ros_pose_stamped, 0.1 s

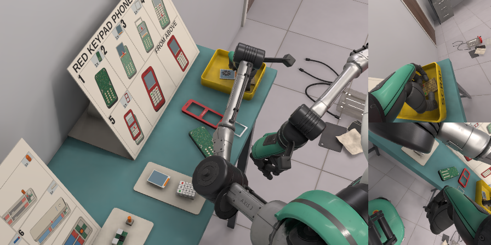R 314 48 11, -25 -13 -96, 86 44 -28, 0, tips 21 44 80, 17 48 125, 6 44 74, -10 40 66, -22 38 60. L 589 -114 6, -1 0 -100, -76 65 1, 18, tips 17 -24 107, 17 -69 107, 6 -45 63, -10 -43 56, -22 -42 51. Base. Camera -149 690 1164, 49 -39 -78, -60 -80 2
right_pose: {position: {x: 0.3139, y: 0.0484, z: 0.0112}, orientation: {x: -0.518, y: -0.844, z: 0.120, w: 0.073}}
right_gripper: {position: 0.0000}
right_thumb: {thumb_x: 0.0212, thumb_y: 0.0443, thumb_z: 0.0803}
right_index: {index_x: 0.0175, index_y: 0.0481, index_z: 0.1247}
right_middle: {middle_x: 0.0063, middle_y: 0.0438, middle_z: 0.0741}
right_ring: {ring_x: -0.0102, ring_y: 0.0397, ring_z: 0.0660}
right_little: {little_x: -0.0220, little_y: 0.0385, little_z: 0.0599}
left_pose: {position: {x: 0.5894, y: -0.1142, z: 0.0055}, orientation: {x: 0.420, y: -0.908, z: -0.003, w: 0.003}}
left_gripper: {position: 0.0180}
left_thumb: {thumb_x: 0.0170, thumb_y: -0.0240, thumb_z: 0.1068}
left_index: {index_x: 0.0170, index_y: -0.0694, index_z: 0.1073}
left_middle: {middle_x: 0.0062, middle_y: -0.0446, middle_z: 0.0628}
left_ring: {ring_x: -0.0104, ring_y: -0.0431, ring_z: 0.0558}
left_little: {little_x: -0.0217, little_y: -0.0417, little_z: 0.0513}
base: {forward: 0.0000, left: 0.0000, turn_left: 0.000}

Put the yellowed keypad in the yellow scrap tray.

right_pose: {position: {x: 0.3139, y: 0.0484, z: 0.0111}, orientation: {x: -0.518, y: -0.844, z: 0.120, w: 0.073}}
right_thumb: {thumb_x: 0.0212, thumb_y: 0.0444, thumb_z: 0.0803}
right_index: {index_x: 0.0170, index_y: 0.0481, index_z: 0.1248}
right_middle: {middle_x: 0.0060, middle_y: 0.0436, middle_z: 0.0738}
right_ring: {ring_x: -0.0102, ring_y: 0.0398, ring_z: 0.0664}
right_little: {little_x: -0.0221, little_y: 0.0384, little_z: 0.0602}
left_pose: {position: {x: 0.5898, y: -0.1141, z: -0.0012}, orientation: {x: 0.420, y: -0.908, z: -0.003, w: 0.003}}
left_gripper: {position: 0.0029}
left_thumb: {thumb_x: 0.0168, thumb_y: -0.0308, thumb_z: 0.1045}
left_index: {index_x: 0.0180, index_y: -0.0635, index_z: 0.1052}
left_ring: {ring_x: -0.0106, ring_y: -0.0435, ring_z: 0.0555}
left_little: {little_x: -0.0209, little_y: -0.0408, little_z: 0.0521}
base: {forward: 0.0000, left: 0.0001, turn_left: 0.000}
